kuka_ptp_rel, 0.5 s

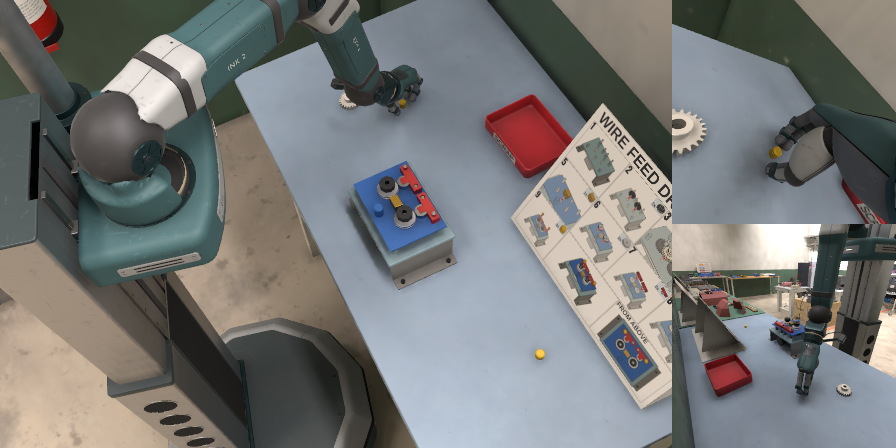R joints -41 87 79 -29 0, 497 398 867, 7 6 -100, 75 65 9, 30, tips 15 23 124, 24 68 125, 6 69 126. Torso joints 937. Base. Camera 315 -617 2138, -1 51 -86, 98 -18 -12

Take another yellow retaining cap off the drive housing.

PTP_REL {A1 0.07, A2 -3.56, A3 3.81, A4 -0.27, A5 -0.05}
GRIP(41.0)
SET_thumb({thumb_x -0.4, thumb_y -5.0, thumb_z 0.3})
SET_index({index_x 0.0, index_y 7.1, index_z 0.0})
SET_middle({middle_x 0.0, middle_y 7.1, middle_z 0.0})
